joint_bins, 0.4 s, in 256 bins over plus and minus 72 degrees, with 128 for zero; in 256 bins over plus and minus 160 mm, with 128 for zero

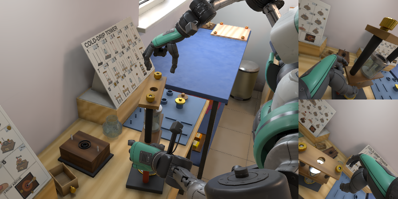R joints 145 38 -112 116 94 -67 67, 452 -50 1166, 1 0 -100, 98 18 1, 63, tips 15 8 125, 23 86 125, 6 86 125, -10 41 66, -22 39 59. L joints -29 117 3 140 148 28 15, 418 123 982, 20 -82 -53, -97 -24 0, 50, tips 15 -1 124, 15 -91 125, 6 -43 72, -10 -41 62, -22 -39 57. Torso joints 269. Base. Camera 186 704 1565, 31 -78 -55, -92 -40 4

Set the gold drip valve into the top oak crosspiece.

121 160 118 140 121 142 90 167 128 128 128 128 128 128 128 128 128 128 128 128 128 128 128 161 116 95 127 113 111 132 132 128 127 128 128 128 128 128 128 128 128 128 129 128 128 128 128 128 128 128
